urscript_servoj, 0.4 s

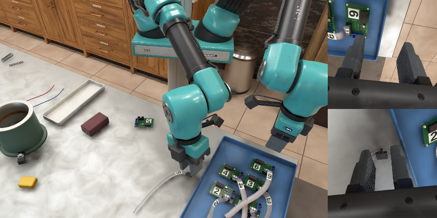R joints -24 75 50 -16 53 -114, 804 99 837, 13 17 -98, 55 81 22, 25. L joints 2 48 79 -18 55 78, 720 314 889, -3 -9 -100, -93 36 -1, 48. Camera 1184 95 1395, -72 -13 -68, -16 99 -1
servoj([-0.4198, 1.3131, 0.8684, -0.2734, 0.9259, -1.9840]) # right
rq_move(187) # right
servoj([0.0354, 0.8407, 1.3856, -0.3141, 0.9594, 1.3587]) # left
rq_move(125) # left

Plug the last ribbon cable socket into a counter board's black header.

servoj([-0.4237, 1.3103, 0.9026, -0.2824, 0.8920, -1.9677]) # right
rq_move(191) # right
